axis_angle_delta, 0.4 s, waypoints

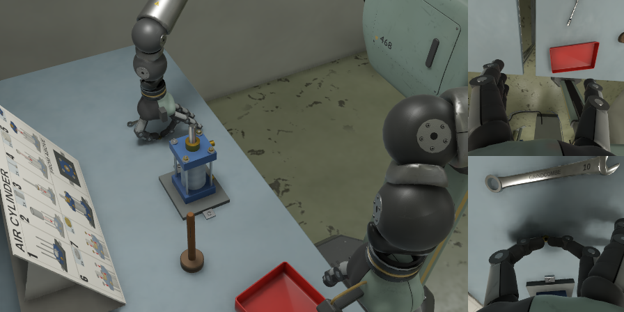R 521 -364 4, -3 1 -100, -100 -1 3, 4, tips 0 -12 130, 23 102 129, 0 10 132, -23 102 129. L 536 400 340, 0 0 -100, 0 -100 0, 126, tips 0 76 145, 23 -74 147, 0 -74 147, -23 -74 147. Base. Camera 866 606 996, -35 -60 -72, -88 47 4

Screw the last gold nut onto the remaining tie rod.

right position: 0.0 0.0 -0.1; gripper: 0.0; thumb: 0.0 0.4 -0.4; index: 0.0 -0.6 0.5; middle: 0.0 -0.9 -0.6; ring: 0.0 -0.6 0.5
left position: 0.0 0.0 0.0
base: 0.0 0.0 0.0
